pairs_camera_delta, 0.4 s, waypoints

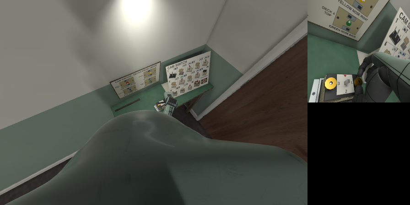R 115 -13 1009, 0 43 90, 9 -90 42, 12, tips 18 35 128, 29 78 130, 8 54 84, -13 49 74. Camera 965, 0 -45 -89

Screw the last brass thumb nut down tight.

position x=+0 y=-1 z=+0 grip=-12 thumb thumb_x=-7 thumb_y=+10 thumb_z=-1 index index_x=+5 index_y=-12 index_z=-2 middle middle_x=+0 middle_y=+0 middle_z=-1 ring ring_x=+0 ring_y=+0 ring_z=+0
